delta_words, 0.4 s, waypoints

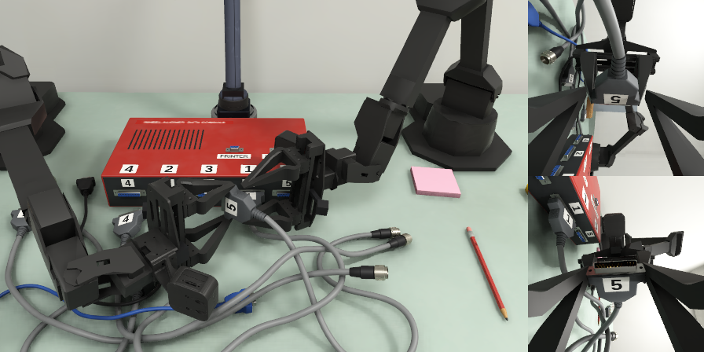R -45 367 438, 72 3 69, 5 -100 -1, 52. L -17 368 448, -88 -5 -48, 6 -100 -1, 59. Camera 480, 1 59 81, 100 -1 0

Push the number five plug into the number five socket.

R right 0 close 4 L left 4 near 8 tipaway 0
